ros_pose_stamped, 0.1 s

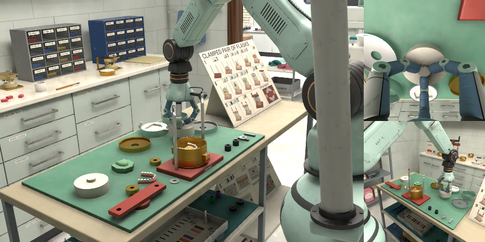R 512 -136 63, 1 -1 -100, 49 87 0, 18, tips 0 -17 131, 15 9 131, -14 8 131. Base. Camera -246 839 499, 58 -75 -32, -80 -60 -4
pose: {position: {x: 0.5117, y: -0.1358, z: 0.0626}, orientation: {x: 0.255, y: 0.967, z: -0.002, w: 0.004}}
gripper: {position: 0.0179}
thumb: {thumb_x: 0.0000, thumb_y: -0.0171, thumb_z: 0.1312}
index: {index_x: 0.0146, index_y: 0.0090, index_z: 0.1312}
middle: {middle_x: -0.0145, middle_y: 0.0080, middle_z: 0.1309}
base: {forward: 0.0000, left: 0.0000, turn_left: 0.000}

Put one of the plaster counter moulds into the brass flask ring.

pose: {position: {x: 0.4959, y: -0.1196, z: 0.1106}, orientation: {x: 0.255, y: 0.967, z: 0.000, w: -0.001}}
gripper: {position: 0.0028}
thumb: {thumb_x: 0.0000, thumb_y: -0.0102, thumb_z: 0.1277}
index: {index_x: 0.0042, index_y: 0.0028, index_z: 0.1247}
middle: {middle_x: -0.0052, middle_y: 0.0033, middle_z: 0.1243}
